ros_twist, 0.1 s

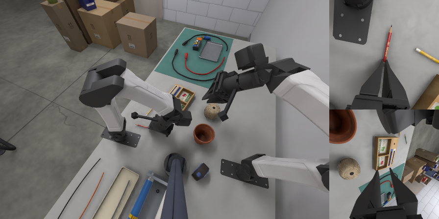R 255 -59 198, 25 55 -80, -8 83 55, 26. L 141 171 16, -1 30 -95, 100 2 0, 6. Camera -94 20 630, 50 15 -85, 28 -96 0

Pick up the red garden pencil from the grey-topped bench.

right_twist: {linear: {x: 0.000, y: 0.000, z: 0.000}, angular: {x: 0.00, y: 0.00, z: 0.00}}
right_gripper: {position: 0.026}
left_twist: {linear: {x: 0.085, y: -0.098, z: 0.159}, angular: {x: -0.50, y: 0.07, z: 0.59}}
left_gripper: {position: 0.004}
